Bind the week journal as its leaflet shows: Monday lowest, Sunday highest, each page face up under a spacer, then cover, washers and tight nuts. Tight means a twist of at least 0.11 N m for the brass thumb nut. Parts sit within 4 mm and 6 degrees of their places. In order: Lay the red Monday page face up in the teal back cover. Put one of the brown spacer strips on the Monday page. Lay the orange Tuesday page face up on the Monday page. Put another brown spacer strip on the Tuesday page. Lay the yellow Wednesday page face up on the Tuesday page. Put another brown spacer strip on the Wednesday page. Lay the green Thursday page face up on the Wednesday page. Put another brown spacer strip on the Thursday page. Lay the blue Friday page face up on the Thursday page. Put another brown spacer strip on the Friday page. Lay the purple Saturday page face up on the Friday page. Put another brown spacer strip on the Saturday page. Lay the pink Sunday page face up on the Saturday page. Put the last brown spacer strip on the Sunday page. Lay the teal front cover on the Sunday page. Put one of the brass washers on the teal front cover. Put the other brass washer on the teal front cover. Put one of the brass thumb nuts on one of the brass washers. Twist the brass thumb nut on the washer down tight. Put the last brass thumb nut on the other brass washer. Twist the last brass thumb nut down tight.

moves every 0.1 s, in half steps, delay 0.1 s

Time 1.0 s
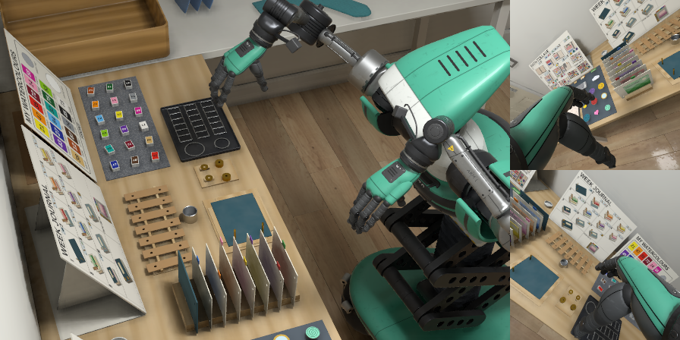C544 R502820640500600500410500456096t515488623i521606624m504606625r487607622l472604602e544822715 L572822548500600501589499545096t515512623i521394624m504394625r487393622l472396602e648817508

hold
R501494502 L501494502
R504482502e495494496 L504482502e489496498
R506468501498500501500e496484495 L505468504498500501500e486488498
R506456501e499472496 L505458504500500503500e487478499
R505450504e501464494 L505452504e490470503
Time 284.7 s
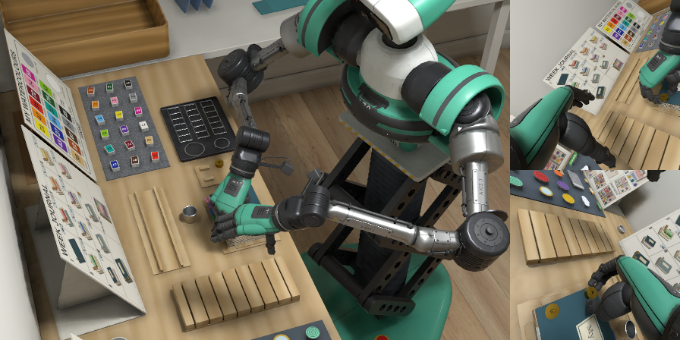C544 R497877586498600501459500409020t512529624i523564625m506563625r490543556l478542551e499843691 L505840544480598508593522471096t515512623i521394624m504394625r487393622l472396602e618816522

R497498500499406498500
R497498500499406498500t501499500i501500500m500501500r500500503l500498504
R497498500499420498500t502499500i501501501m500501501r500499503l500499503
R500498500499454498500t502499500m500501501r500498507l501498506
Rt502500500r500499503l500499503
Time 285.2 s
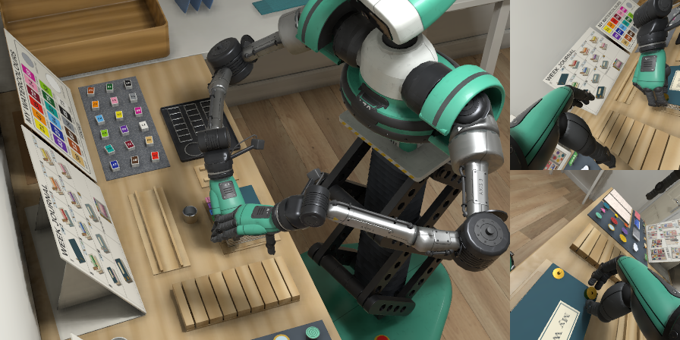C544 R497877586498600500540501408023t513527624i524566625m507566625r490542558l478540553e493835689 L505840544480598508593522471096t515512623i521394624m504394625r487393622l472396602e618816522

Rl500500503
Rr500500502l500500502
Rt501504500i500495500m500495500r500499505l501499503
R500502500500504500500
R500502500500506500500t500504500i500494500m500495500
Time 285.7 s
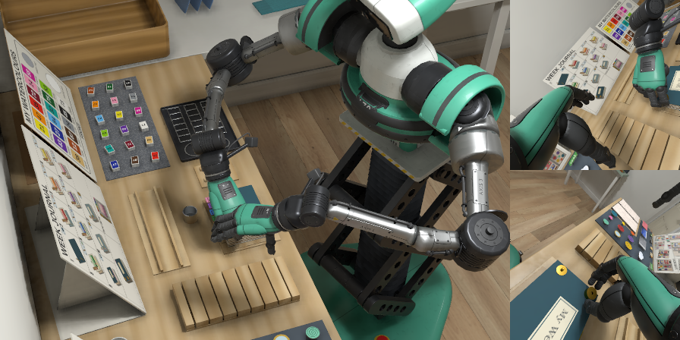C544 R497877586498600499546500411023t515528624i524565626m506566625r490541563l478539558e493835689 L505840544480598508593522471096t515512623i521394624m504394625r487393622l472396602e618816522

R500500500500506500500t500502499i500499499m500499499
R500500500500506500500t501511497i499496498m500496498r500500498l500501499
R500500500500506500500t502520493i498492496m499492495r500500497l501500497
R500500500500510500500t503525491i498489496m499489495
R500500500500524500500r500500497l501501497
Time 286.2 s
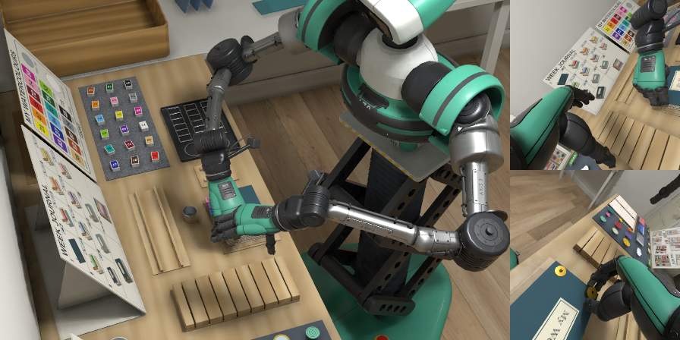C544 R497877586498600500541500409015t515531624i524561625m506561625r490540564l479539558e493835690 L505840544480598508593522471096t515512623i521394624m504394625r487393622l472396602e618816522

R500498500500536500500t502518494i499492498m500492497r500500497l501500497
R500498500500540500500t502516495i499493498
R500498500498542501500r500500497l500500498
R500500500498542501500l500500498
R500500500500542500500
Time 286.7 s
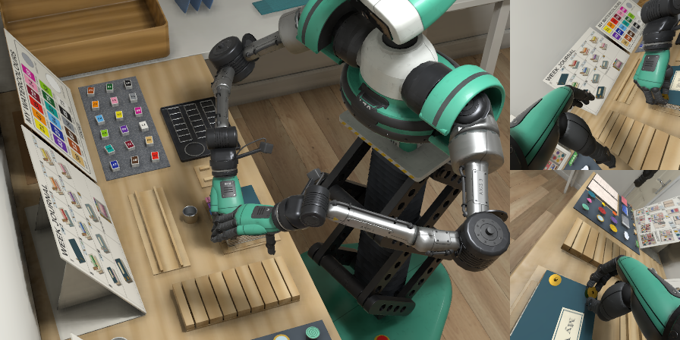C544 R497877586498600500511500401013t512532623i524560625m506561625r490540560l479539554e495836693 L505840544480598509593522471096t515512623i521394624m504394625r487393622l472396602e618816522

R499498498500542500500t507518494i498493497m499491496r500501498l500501498
R497498500500538500500t509520493i497492497m499489495
R497498500500526500500t510523492i497491497m499488495
R497498500501518502500t511523492r499501499l500501499
R500500500500498500500
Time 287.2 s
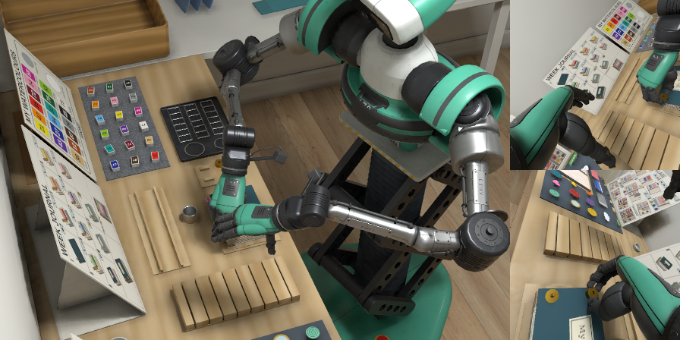C544 R497877586499600500478499402012t510533623i524559624m506561625r491541558l479540552e497839694 L505840544479598508593522471096t515512623i521394624m504394625r487393622l472396602e618816522

Rt512523491i497490496l500501499
Rr500501499
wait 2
Rt509517494i498492497m500491496
R498498501t503506499i499497499m500497499
Rt500499500i500501500m500501500
R498494501500500500500t500499500i500501500m500501500
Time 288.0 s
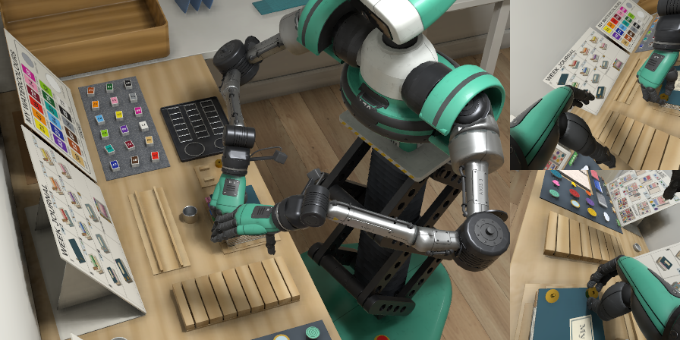C544 R498877586499600500480499402012t511533623i524559625m506561625r490542556l478541551e497839694 L505840544479598508593522471096t515512623i521394624m504394625r487393622l472396602e618816522

R497478512500494500500t500498500i500502500m500502500
R494466529500486500500t500498500i500502500m500502500
R489476557500470500500t501495500i500504500m500504500r500499502l500499501
R486492579500452500500t502495500i500505500r500497503l500499503
R484500591500444500500t503496501i500504500r500499506l500499503
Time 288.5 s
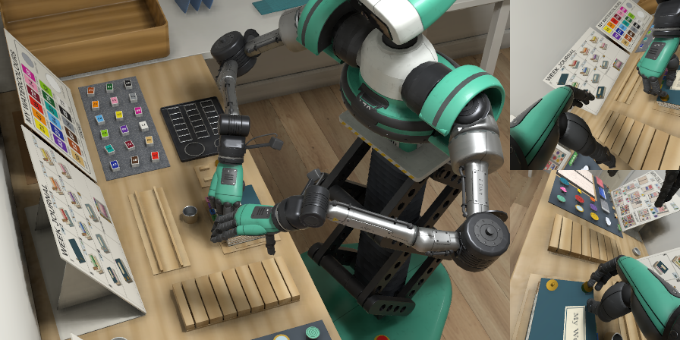C544 R496872592498600500491499400020t511529623i524563625m506565625r490542557l478541551e495834700 L505840543479597509593522471096t515512623i521394624m504394625r487393622l472396602e617816522

R484500593502442499500i500503500m501502500r500499504l501499506
R484502593502442499500t502499501r500500504l500500504
R484502593500442500500l500500502
R485502595502442499500r500500502l500500502
R483502596502442499500r500500502
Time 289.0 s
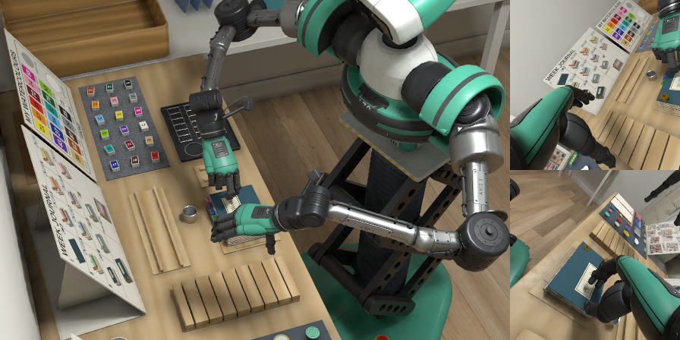C544 R492872615498600499538500407028t514525624i524568625m506568625r490540563l478540557e497820719 L505840544479597509593522471096t515512623i521394624m504394625r487393622l472396602e618816522

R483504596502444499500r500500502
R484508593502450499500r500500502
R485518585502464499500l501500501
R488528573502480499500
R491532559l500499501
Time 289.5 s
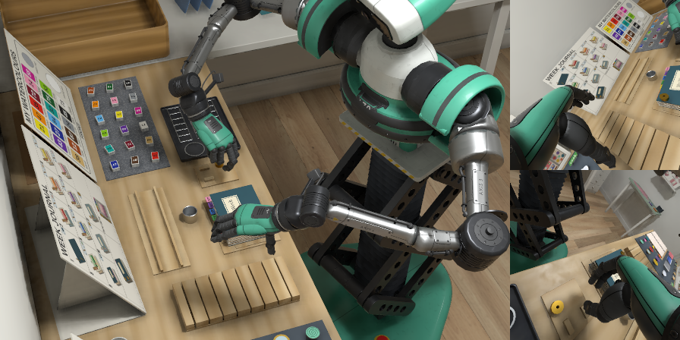C544 R488874641497600498578501437028t515525625i524568625m506569625r490540566l478540559e501810728 L505840544479598509593522471096t515512623i521394624m504394625r487393622l472396602e618816522

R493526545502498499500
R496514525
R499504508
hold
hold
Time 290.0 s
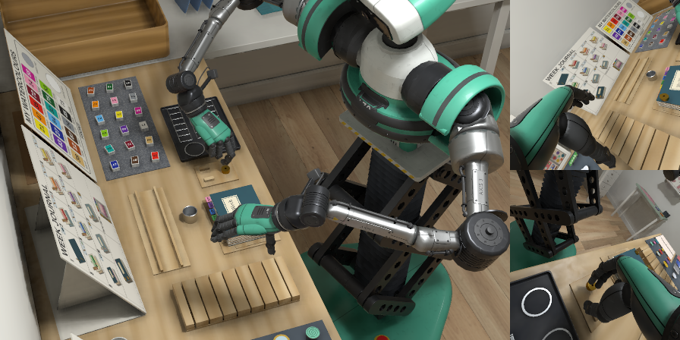C544 R486880651498600499580501440028t515525625i524568625m506569625r490540566l478539560e503805731 L505840544480598508593522471096t515512623i521394624m504394625r487393622l472396602e618816522

hold
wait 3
R511500487
R520500476
R522498472
R518498474
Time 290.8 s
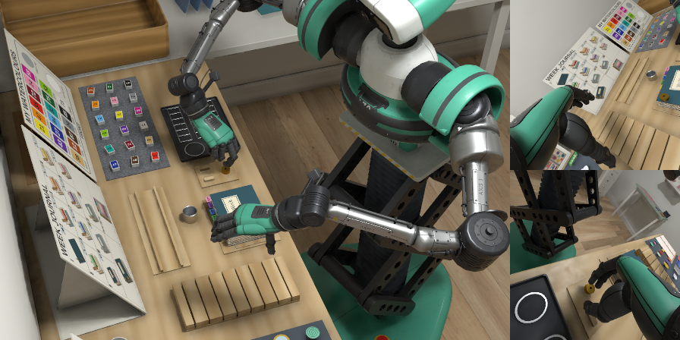C544 R488880649498600499580501440028t515525625i524568625m506569625r490540566l478539560e503807731 L505840544480598508593522471096t515512623i521394624m504394625r487393622l472396602e618816522

R511500485
hold
hold
hold
R500514500502500499500
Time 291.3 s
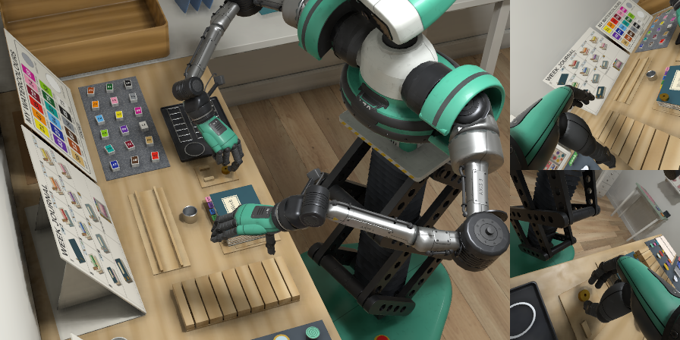C544 R491880645498600499580501440028t515525625i524568625m506569625r490540566l478539560e502809730 L505840544480598508593522471096t515512623i521394624m504394625r487393622l472396602e618816522

R500528500
R500528500
R503520500
R503512500
hold
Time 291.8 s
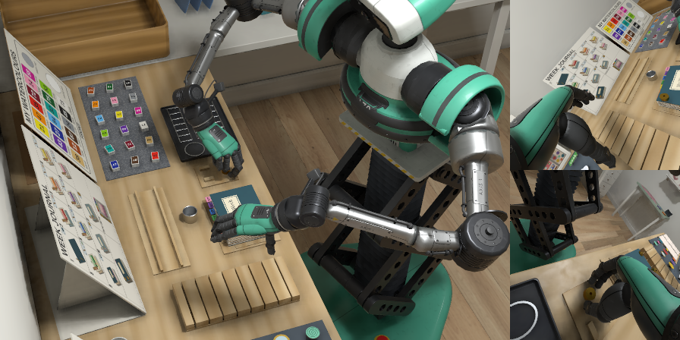C544 R491885645499600500580501440028t515525625i524568625m506569625r490540566l478539560e502812728 L505840544480598508593522471096t515512623i521394624m504394625r487393622l472396602e618816522

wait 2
Rt500506500i500497501m500495500
R498500501
Rt500506500i500496500m500495500
Rt500505500i500494500m500495500
R500502500t501505499i499496499m500498500
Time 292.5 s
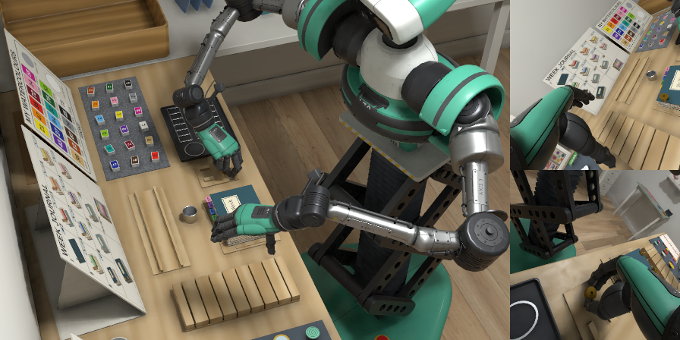C544 R491885645499600500580501440020t515530625i524566626m506564625r490540566l478539560e502812728 L505840544480598508593522471096t515512623i521394624m504394625r487393622l472396602e618816522

R500498500t501509498i499495499m500497499r500500498l501501498
R500484497t501511496m500497498r500500497
R503464490497500500500t501511497i499494499m500495498l501501497
R512446472499498498500i499493498r500500497
R522438449500492500500t500509498m499494498r500500497l501500498
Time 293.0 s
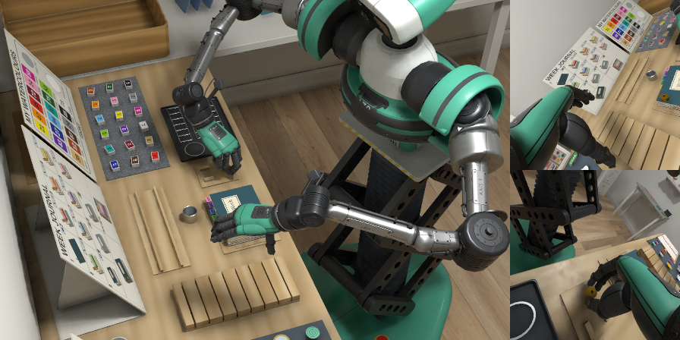C544 R491882644499600499580501440015t515533624i524563626m507562625r490540564l479540558e502811729 L505840544480598508593522471096t515512623i521394624m504394625r487393622l472396602e618816522

R530454429500480500500r500500497l500500498e474546450
R536476420500470500500
R535490415500464500500i499495499m500496499r500500497l500500498
R538494416500462500500
R536496417500462500500r500501497l500501498
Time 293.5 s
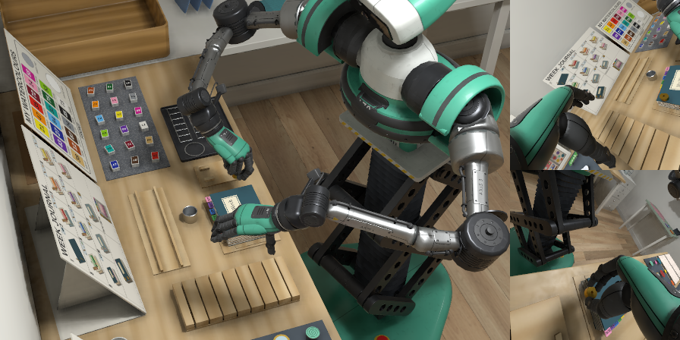C544 R499872626499600499591500458014t515532625i524562625m506561625r490540560l479540555e495824713 L505840544480598508593522471096t515512623i521394624m504394625r487393622l472396602e617816522

R537496419500462500500
R537496419500462500500t501508497i499495498m500496498l500501498
R537496419500464500500t501507498r500501499
R534500424498468501500i499496499m500497499r499502500
R531504433498474501500t501509498m500497499
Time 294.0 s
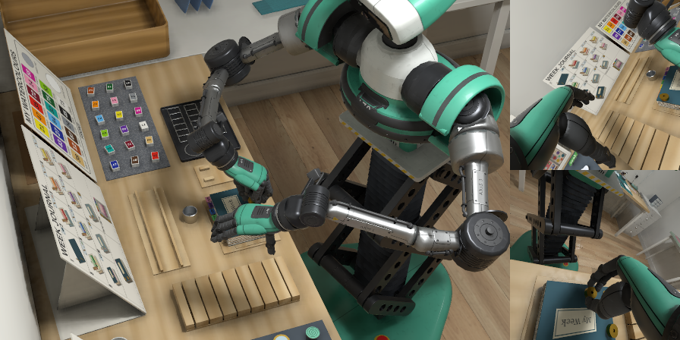C544 R508872604500600500600500492015t515532624i524562625m506561625r490541557l478541552e492834683 L505840544480598508593522471096t515512623i521394624m504394625r487393622l472396602e617816522

R524510448498486501500t501511497i499495498r499502499
R517514465t501510497m500496498r500501499
R508510484
R502502496500500500500l500501500
hold
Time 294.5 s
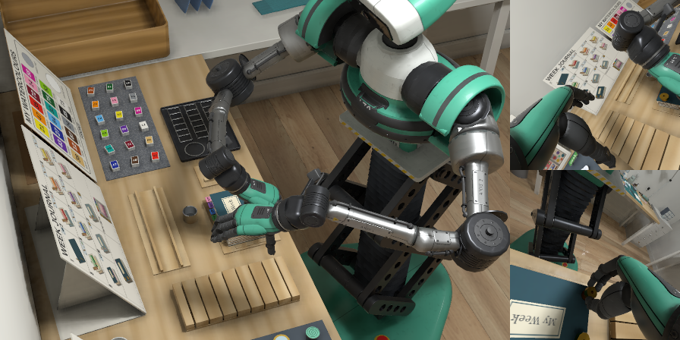C544 R513874592499600499600501504014t515532624i524562625m506562625r490543556l478541551e494835668 L505840544480598508593522471096t515512623i521394624m504394625r487393622l472396602e617816522

hold
R498504501
R498510501
R498510501
R500508500
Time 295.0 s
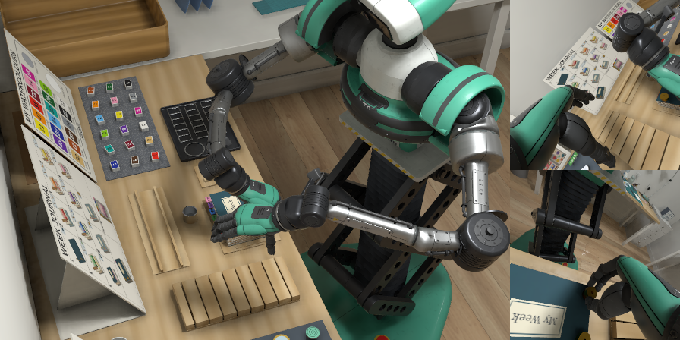C544 R513875592499600499600501504014t515532624i524562625m506562625r490543556l478542551e494836668 L505840544480598508593522471096t515512623i521394624m504394625r487393622l472396602e618816522

hold
hold
hold
R501500502500540500500t501515495i499493498m500494497e495502538
R501500502498582501500t501517495i499492498m500493497
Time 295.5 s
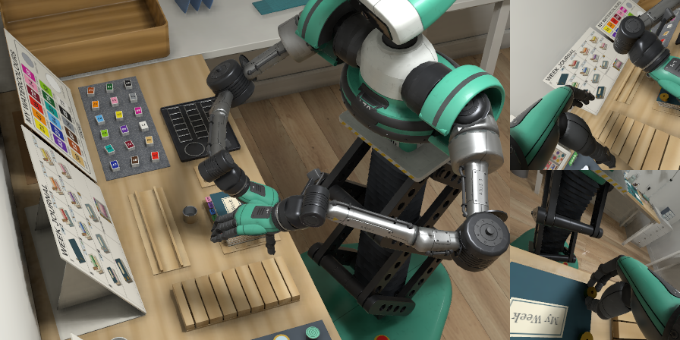C544 R513876592499600499600501504014t515532624i524562625m506561625r490543556l478542551e494836668 L505840544480598508593522471096t515512623i521394624m504394625r487393622l472396602e618816522

R500500503498598501500
R500500503500602500500i499492498
R500500503500602500500m500492497
R500502500498602501500t503514496
R500502500498602501500
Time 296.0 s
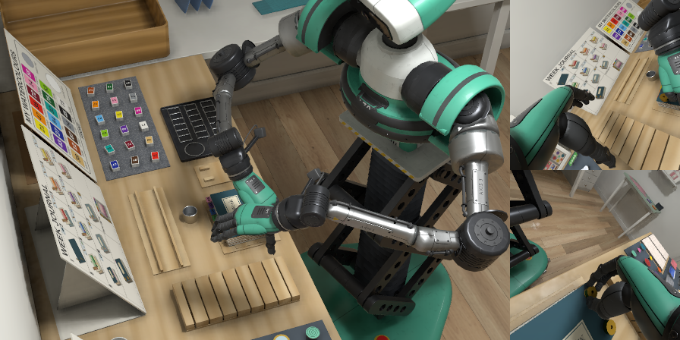C544 R513876592498600500569501427013t513533624i525562625m506562625r490543556l478542551e495838689 L505839544479597509593522471096t515512623i521394624m504394625r487393622l472396602e618816522

R501500502497602500500t503512496i498493498m499493497
R501502502497602500500t502511496i498494498m499495498
R500502500500602500500t503510497
R500500500501602502500
R498500501501604502500t503514496i498493498m500493498
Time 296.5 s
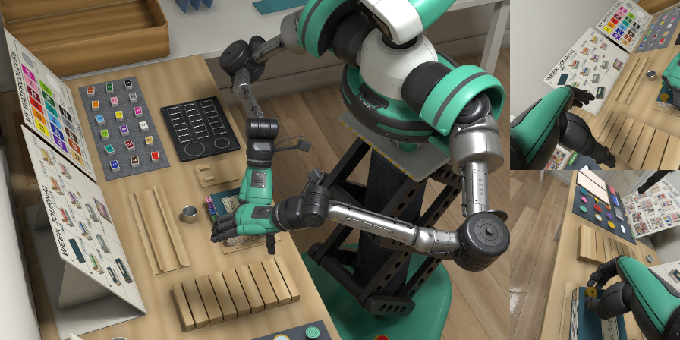C544 R514877592499600500482500402014t514533624i524562625m506561625r490543556l478542551e502844698 L505840544480598509593522471096t515512623i521394624m504394625r487393622l472396602e618816522

R498500501501604502500t502516495i498492497m500493497
R500500500501596502500i498491497
R500500500501562502500
Ri499492498m500494498
R498500501501504502500
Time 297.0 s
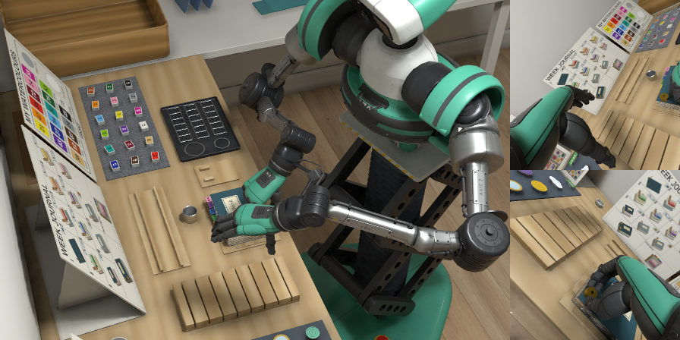C544 R514877592499600499416499446013t515532624i524562625m506561625r490543556l478542551e514857683 L505840543480598509593522471096t515512623i521394624m504394625r487393622l472396602e617816522

hold
hold
Rt502514496
Rt502513496i498493498m500495498
hold
Rt501512497m500496498
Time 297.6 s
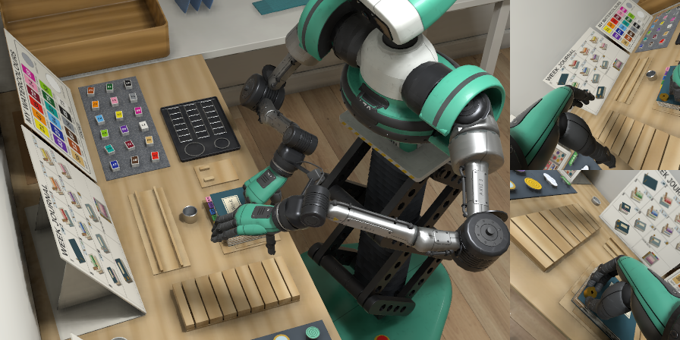C544 R514877592499600500415499448014t515532624i524562625m506561625r490543556l478542551e514857683 L505840544479598508593522471096t515512623i521394624m504394625r487393622l472396602e618816522

Ri499494498
hold
Rt501512497
R501500502500498500500t500506498i499497499m500498499
R498502501500494500500t500500499i499500500m500500501
R498504501500468500500t500499500i500501500m500501500
R498502501500424500500t500498500i500502500m500502500
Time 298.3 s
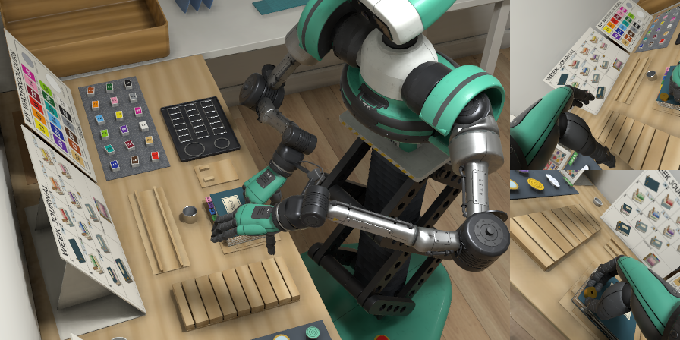C544 R514877592499600500417499444016t515531624i524562625m506561625r490543556l478542551e514857683 L505840544479598509593522471096t515512623i521394624m504394625r487393622l472396602e618816522

R498502501502394499500t500498500i500502500m500503499
R500498500500384500500t500498500i500503500m500503500e440430563
R500498500499382498500t500497500i500503500m500503500
R499496498499382498500
R499496498498384497500r500499501l500499501
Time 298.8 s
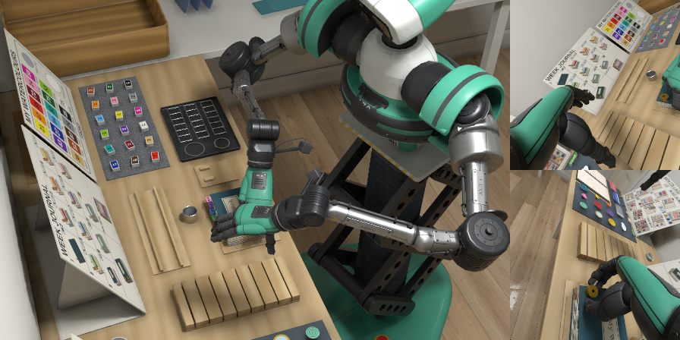C544 R513877592497600502501502400023t515527624i524567625m506565625r490543556l478542551e501843697 L505840544479598508593522471096t515512623i521394624m504394625r487393622l472396602e618816522

R500496497498384497500r500498504l500500503
R500498497498382497500m500501500r500499504l500499504
R500498497500382497500r500498504l501498506
R503496498500382497500r500499505
R503496498500382497500r500499505l500499502
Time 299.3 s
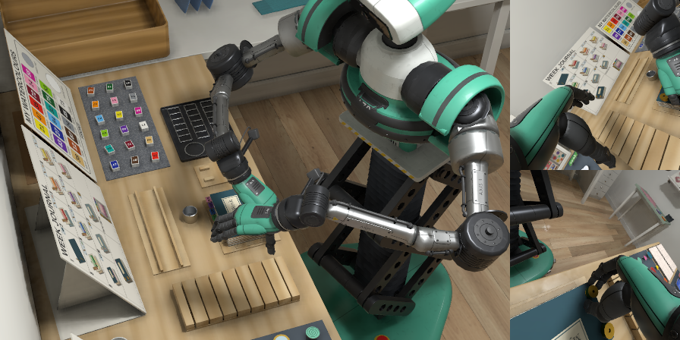C544 R513877592498600499588502453025t515526624i524567625m506567625r490540561l478540556e493836685 L505840544480598508593522471096t515512623i521394624m504394625r487393622l472396602e617816522

R502498499500408497500r500501503l500500502
R502498499500454500500r500500502
Rl501500501
R501498502
Rl501499501
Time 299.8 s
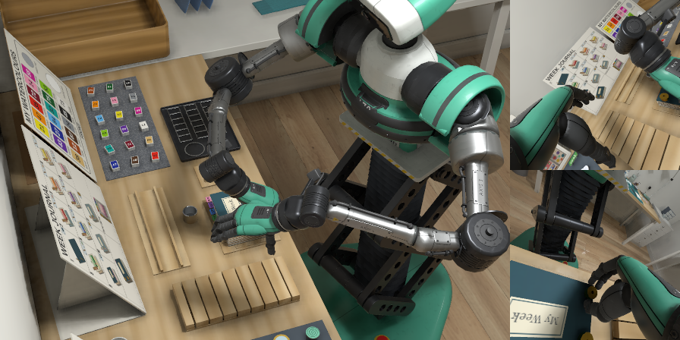C544 R513877592499600498600501504025t515526624i524567625m506567625r490540566l478540559e493834669 L505840544480598508593522471096t515512623i521394624m504394625r487393622l472396602e617816522

Rt500505500i500495500m500496500
R502500499500502500500
R500500500500506500500t500505500i500494500m500496500
R501500502500506500500t500501499i500499499m500501500
R501500502500530500500t500505498i499498499m500499499r500500499l500500499
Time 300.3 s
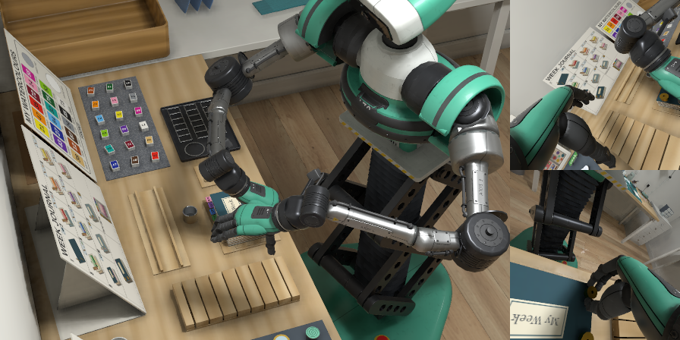C544 R513877591499600499600501501018t515530625i524563626m506563625r490540566l479539560e493834669 L505840544480598509593522471096t515512623i521394624m504394625r487393622l472396602e618816522

R500500500500574500500t501511496i499496498m500497498r500500497l500500497
R498500501500604500500t502515496i499493498m500494498l501500497
R500500503499614498500t502512497i499494498m500496499r500500497
R501500502497616500500t502512497i499493498m500495499r500500497l501501497
R500500500498614501500t503513496i498492498m500494498
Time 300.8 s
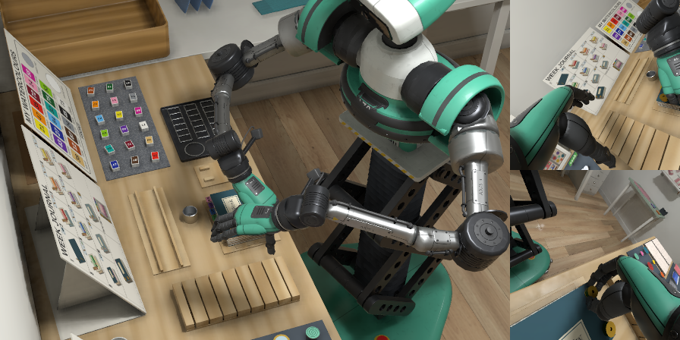C544 R513877592498600500579501438014t514533623i524562625m506562624r490540563l479539557e494837686 L505840544480598509593522471096t515512623i521394624m504394625r487393622l472396602e618816522

R500500500500610500500r500500497
R500500500500610500500t503514496i498491498r500500497l500500498
R500500500498612501500l500500498
R500500500498614501500
R500500500500616500500r500501498l500501498
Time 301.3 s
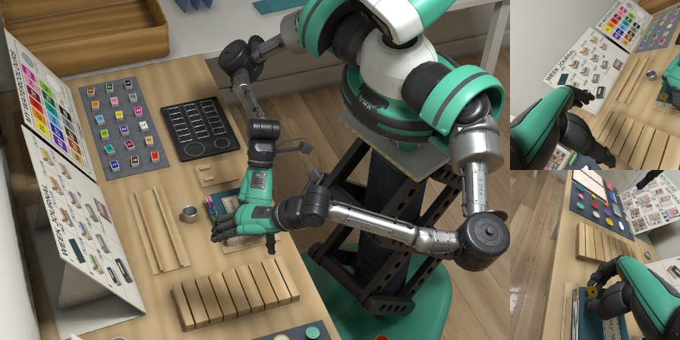C544 R514877592499600500477500403014t515533624i524562625m506561624r490540559l479540553e500842698 L505840544480598509593522471096t515512623i521394624m504394625r487393622l472396602e618816522

R498500501501618502500
R500500500501600502500
R500500500501556502500i498491497r499501499l500501499
hold
hold
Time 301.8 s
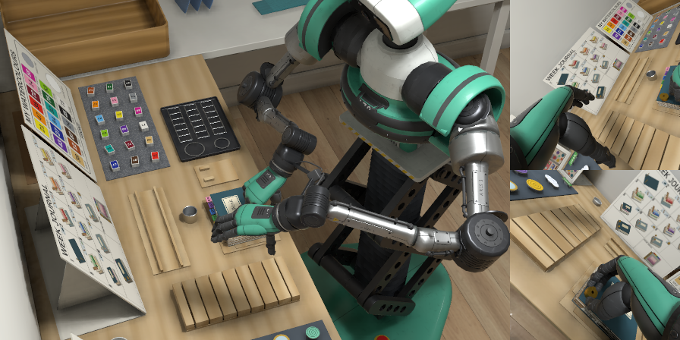C544 R514877592499600499415499447014t514532624i524561625m506561624r490541557l479541551e512856684 L505840543480598509593522471096t515512623i521394624m504394625r487393622l472396602e617816522

Rr500502499
Rt502509498i499495499m500497499r500501500
R498500501503496500500t500502500i500499500m500499500r500499500
R498500501503474500500t500499500i500501500m500501500
R498500501501432502500t500499500i500502500m500502500r500499500
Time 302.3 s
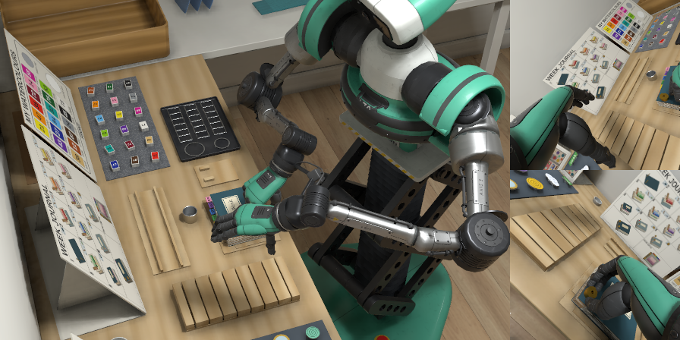C544 R514877592499600500417499445015t515531624i524562626m506561625r490541556l478541551e512856683 L505840544479597509593522471096t515512623i521394624m504394625r487393622l472396602e618816522

R498500501500398500500t500498500i500502500m500503500
R498500501499386498500i500503500m500503500
R500498500499384498500t499498500
R500498500499386498500m500501500
R499498498499388498500i500501500r500500501l500500501
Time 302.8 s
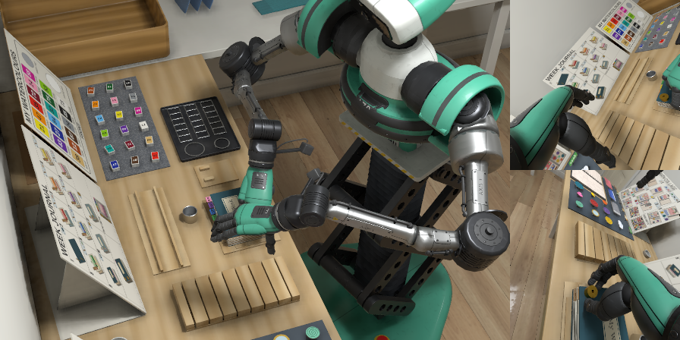C544 R513877592497600501496501400022t515528624i524566626m506565624r490541556l478541551e501843697 L505840544480598508593522471096t515512623i521394624m504394625r487393622l472396602e618816522

R499498498500388497500m500501501r500500504l500499501
R502498499500388497500t501500500r500499504l501498505
R502498499499386496500r500500506l500499504
R502498499500384497500t501499500m500501500r500500504l500499503
R503496498499382498500r500499503l500500502
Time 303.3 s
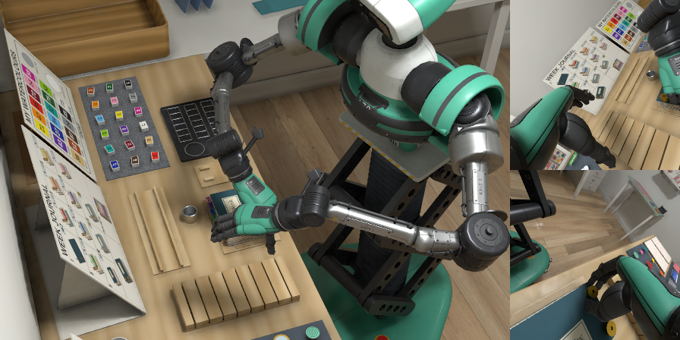C544 R513877592498600499584501446024t515527624i524567626m506566625r490540562l478540555e493836687 L505840544480598508593522471096t515512623i521394624m504394625r487393622l472396602e617816522

R503498498500392497500r500500502
R502498499502434499500r500500502l501500502
hold
Rr500500502l500500502
hold
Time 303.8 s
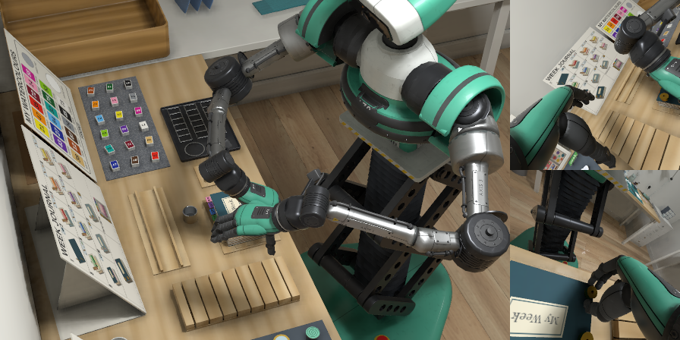C544 R513877591499600499600501504025t515527624i524567626m506567625r490540565l479540558e493834669 L505840543480598508593522471096t515512623i521394624m504394625r487393622l472396602e617816522

Rt500504500i500495500m500497500l500500502
Rt500505500i500494500m500495500
R501500502500504500500t500505500m500495500
R501500502500506500500t500501500m500499500
R501500502500516500500t500506498i499496498m500499499r500500499l500500499
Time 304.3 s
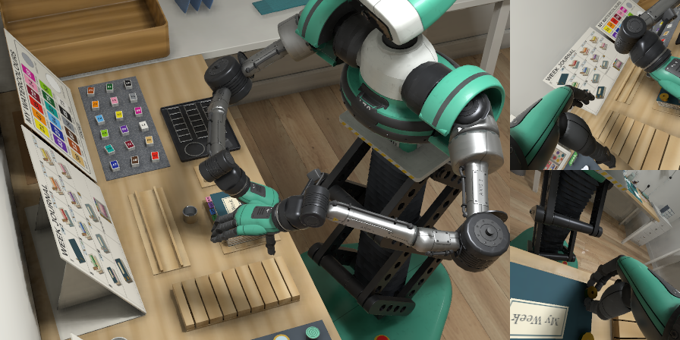C544 R513877592499600499600501502017t515530625i524562626m506563626r490540566l479539560e493834669 L505840544480598509593522471096t515512623i521394624m504394625r487393622l472396602e618816522

R500500500500556500500t501510497i499495498m500497498r500500497l500500497
R500502500500596500500t501512496i499495498m500496498l501500497
R498500501500612500500t502512496i499494498m500496498r500500497
R498500501497614500500m500495498r500500497l501501498
R500500500497614500500t503513497i498492498m500494498r500500497l501500498
